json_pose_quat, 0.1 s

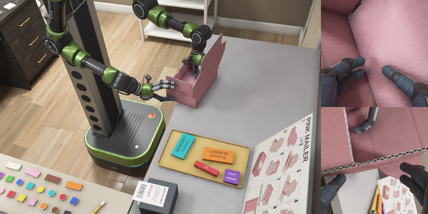R 443 -174 83, 95 29 -8, 13 -15 98, 91, tips 0 -58 145, 12 51 146, -12 51 147. L 538 -20 29, 30 -49 -82, -63 54 -56, 29, tips 0 21 144, 12 -24 147, -12 -24 147. Base. Camera 818 -1085 1096, -29 60 -75, 93 35 -9
{"right": {"position": [0.443, -0.174, 0.083], "rotation": [0.354, 0.489, 0.548, 0.579], "gripper": 0.091, "thumb": [0.000, -0.058, 0.145], "index": [0.012, 0.051, 0.146], "middle": [-0.012, 0.051, 0.147]}, "left": {"position": [0.538, -0.020, 0.029], "rotation": [0.041, -0.374, 0.877, -0.300], "gripper": 0.029, "thumb": [0.000, 0.021, 0.144], "index": [0.012, -0.024, 0.147], "middle": [-0.012, -0.024, 0.147]}, "base": [0.000, 0.000, 0.000]}

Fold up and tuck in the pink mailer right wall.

{"right": {"position": [0.449, -0.162, 0.082], "rotation": [0.366, 0.436, 0.622, 0.537], "gripper": 0.101, "thumb": [0.000, -0.066, 0.144], "index": [0.012, 0.053, 0.147], "middle": [-0.012, 0.053, 0.147]}, "left": {"position": [0.533, -0.020, 0.013], "rotation": [0.032, -0.377, 0.876, -0.299], "gripper": 0.065, "thumb": [0.000, 0.057, 0.147], "middle": [-0.012, -0.024, 0.146]}}
